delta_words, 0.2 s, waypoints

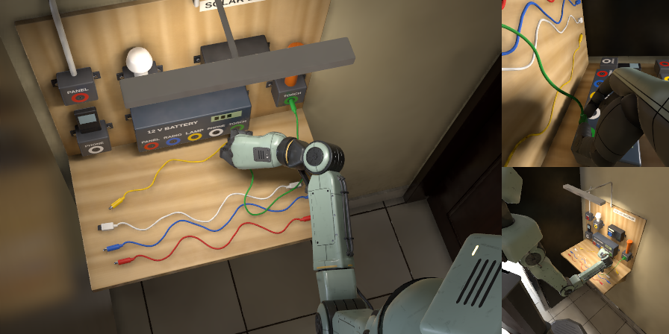R 68 1406 739, -22 66 71, -97 -4 -26, 4, tips 23 39 128, 24 70 131, 8 54 75, -14 52 67. Base. Camera 2405, 6 90 43, 100 -7 0

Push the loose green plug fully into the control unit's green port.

R left 4 up 1 away 9 ccw 1 tipright 1 close 4t500507497i502490494m500500501r500500500 B500500500
